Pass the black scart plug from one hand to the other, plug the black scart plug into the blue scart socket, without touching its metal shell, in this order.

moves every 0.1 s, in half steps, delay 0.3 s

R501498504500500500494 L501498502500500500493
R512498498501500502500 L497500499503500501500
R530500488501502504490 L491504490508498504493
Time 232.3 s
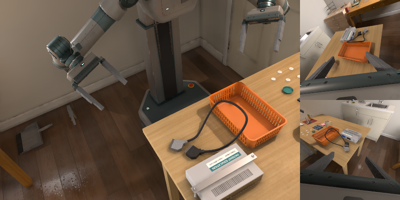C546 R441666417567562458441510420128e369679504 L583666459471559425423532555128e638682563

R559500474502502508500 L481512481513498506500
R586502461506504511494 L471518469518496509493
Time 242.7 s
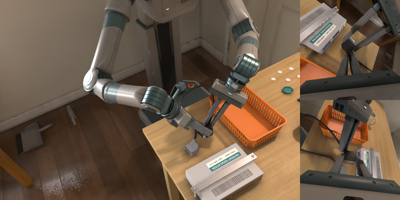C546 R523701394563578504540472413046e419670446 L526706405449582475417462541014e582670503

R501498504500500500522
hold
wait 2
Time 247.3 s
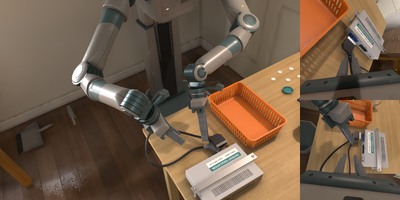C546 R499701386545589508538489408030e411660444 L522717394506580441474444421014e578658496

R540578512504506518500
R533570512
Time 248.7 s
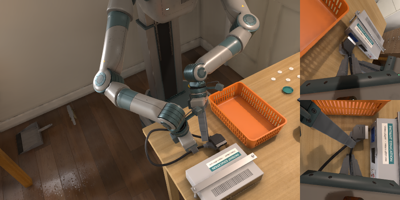C546 R511725389527596510533501406008e431668441 L522717394506580441474444421014e578658496

R465496488
R436496477
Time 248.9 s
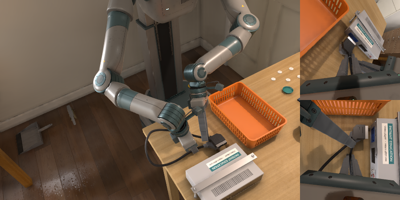C546 R511725389527596510533501406008e431668441 L522717394506580441474444421014e578658496

R416496468497500499500
R412496468
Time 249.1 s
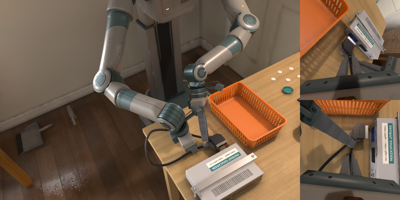C546 R510725389527596510533501406008e431668441 L522717394506580441474444421014e578658496

R419494470
R436494477
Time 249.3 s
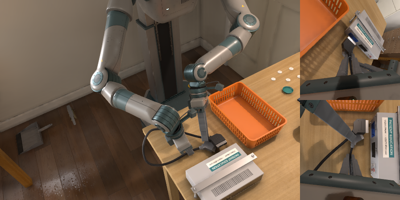C546 R505725386527596510533501405008e428667441 L522717394506580441474444421014e578658496

R452494482500500500522
R470496491
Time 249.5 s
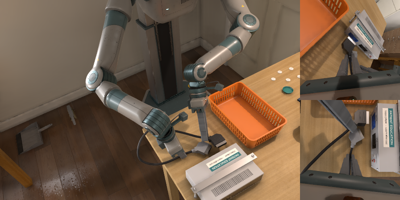C546 R497725383528596509533500406008e424666442 L522717394506580441474444421014e578658496

hold
hold
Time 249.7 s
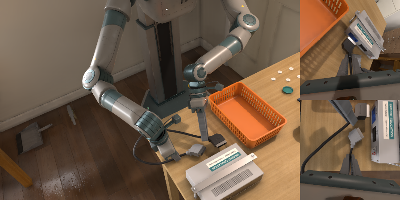C546 R492725381528596509533500406008e421665442 L522717394506580441474444421014e578658496

R499494503
R499474503
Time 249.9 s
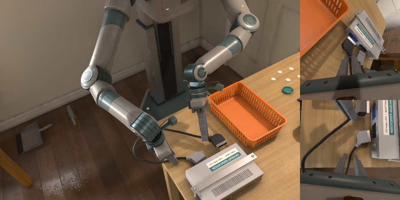C546 R490725380528595510533500405030e419664442 L522717394506580441474444421014e578658496

R499450503499502498500
R499422504502504487500e486484496
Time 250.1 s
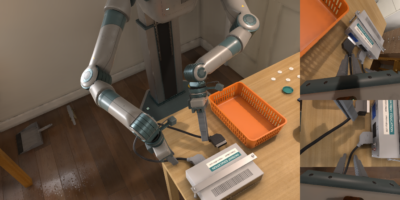C546 R489725380528595510533500405030e419664442 L522717394506580441474444421014e578658496

R499406509507506475500e474486504
R498400513511506463500
